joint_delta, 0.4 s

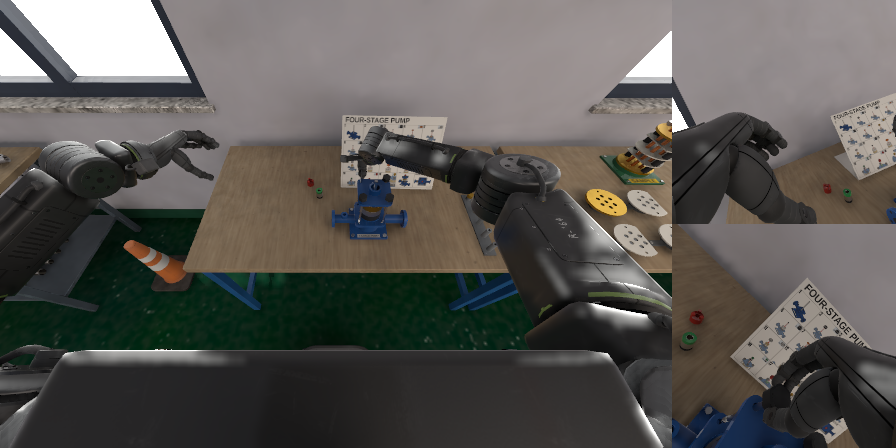R joints 76 19 -96 63 49 -53 61, 673 -87 1055, -1 -1 -100, 100 0 -1, 21, tips 12 21 104, 20 54 105, 6 54 105, -8 36 47, -18 35 43. L joints 6 69 -2 121 69 -41 37, 515 281 1243, 30 -50 -81, -94 0 -34, 65, tips 12 0 104, 18 -78 105, 3 -78 105, -11 -79 102, -23 -80 90. Torso joints 932. Base. Head 0 57. Camera 124 2 1589, 54 0 -84, 0 -100 0

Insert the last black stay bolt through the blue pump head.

R485492498481490515502485t500521493i499493498m499487494r500499500l500500500 Lt500500500i500500500m500500500r500500500l500500500 B500500500
